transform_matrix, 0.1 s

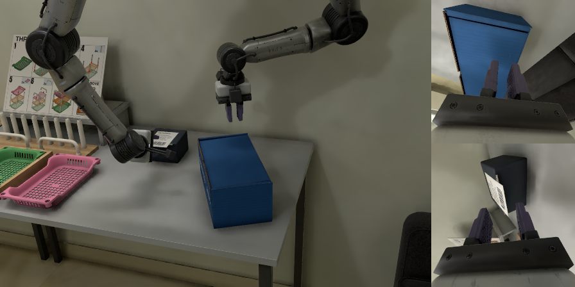R -226 -211 101, -82 38 -42, 38 -18 -91, 41. L -139 38 206, 0 2 -100, 3 100 2, 19. Base. Camera 1073 -208 712, -89 14 -43, 17 98 -5
right matrix: 0.417 0.383 -0.824 -0.226 0.909 -0.175 0.378 -0.211 0.000 -0.907 -0.421 0.101; gripper: 0.041
left matrix: -0.999 0.035 0.002 -0.139 0.035 0.999 0.022 0.038 -0.001 0.022 -1.000 0.206; gripper: 0.019
base: 0.000 0.000 0.000

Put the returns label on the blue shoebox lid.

right matrix: 0.367 0.391 -0.844 -0.244 0.930 -0.154 0.333 -0.199 0.000 -0.907 -0.420 0.090
left matrix: -0.999 0.035 0.001 -0.139 0.035 0.999 0.022 0.038 -0.001 0.022 -1.000 0.206
